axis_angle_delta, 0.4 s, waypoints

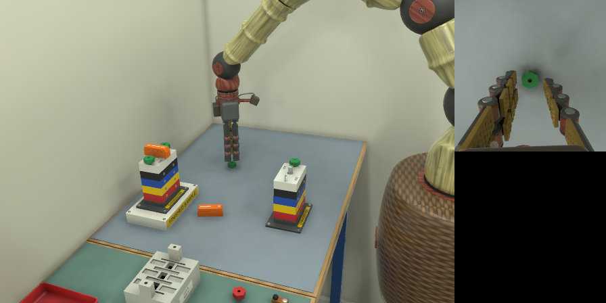R 654 -214 57, 0 0 -100, 42 -91 0, 36. Camera 244 1006 705, 29 -84 -45, -95 -30 -5

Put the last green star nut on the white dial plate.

position: 0.0 0.1 -3.1; rotation: -0.75 -0.66 -0.03 0.3; gripper: 1.9
